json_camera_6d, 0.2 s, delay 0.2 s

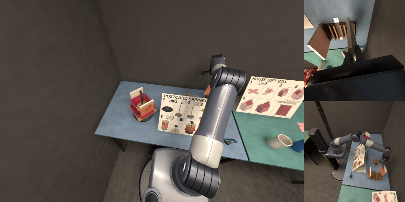R 506 -139 830, 39 54 75, -6 -79 61, 10. Base. Head 10 53. Camera 772, 0 -60 -80
{"arm": {"position": [0.506, -0.139, 0.830], "rotation": [-0.918, 0.283, 0.277, -0.062, -0.793, 0.606], "gripper": 0.010}, "base": [0.000, 0.000, 0.000], "head": [0.167, 0.922]}

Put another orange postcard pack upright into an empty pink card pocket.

{"arm": {"position": [0.434, -0.156, 0.812], "rotation": [-0.856, 0.504, 0.114, -0.362, -0.743, 0.563], "gripper": 0.007}, "base": [0.000, 0.000, 0.000], "head": [0.166, 0.922]}
